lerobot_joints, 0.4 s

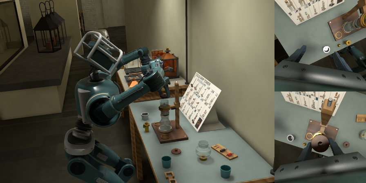R joints 123 20 -98 103 108 -78 50, 424 0 267, 25 12 -96, 51 -86 3, 57. L joints 106 69 -76 116 105 -99 13, 400 277 269, 20 -15 -97, -61 -79 0, 92. Torso joints 251. Base. Camera 49 -1575 897, 12 93 -35, 99 -16 -7
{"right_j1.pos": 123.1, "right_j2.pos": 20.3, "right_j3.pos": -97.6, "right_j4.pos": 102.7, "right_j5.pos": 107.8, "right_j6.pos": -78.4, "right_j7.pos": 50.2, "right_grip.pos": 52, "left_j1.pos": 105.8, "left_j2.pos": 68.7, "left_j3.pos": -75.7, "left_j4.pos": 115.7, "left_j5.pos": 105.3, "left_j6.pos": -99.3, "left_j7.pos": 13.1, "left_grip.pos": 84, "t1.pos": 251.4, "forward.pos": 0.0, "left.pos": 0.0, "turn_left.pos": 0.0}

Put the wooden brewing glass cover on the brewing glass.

{"right_j1.pos": 122.1, "right_j2.pos": 19.3, "right_j3.pos": -98.0, "right_j4.pos": 103.7, "right_j5.pos": 106.5, "right_j6.pos": -76.9, "right_j7.pos": 52.2, "right_grip.pos": 42, "left_j1.pos": 105.8, "left_j2.pos": 68.7, "left_j3.pos": -75.7, "left_j4.pos": 115.7, "left_j5.pos": 105.3, "left_j6.pos": -99.3, "left_j7.pos": 13.1, "left_grip.pos": 84, "t1.pos": 251.3, "forward.pos": 0.1, "left.pos": -0.1, "turn_left.pos": 0.0}
